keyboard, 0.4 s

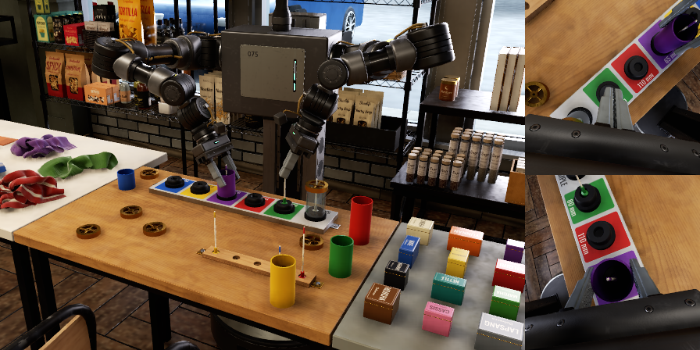R -92 598 1407, 46 82 -34, -60 0 -80, 50. L 61 544 1328, -42 91 -6, -15 0 99, 1. Base. Camera 669, 0 38 92, 100 -1 0

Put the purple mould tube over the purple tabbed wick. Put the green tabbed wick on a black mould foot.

R> z16 L> f3 w1 z17
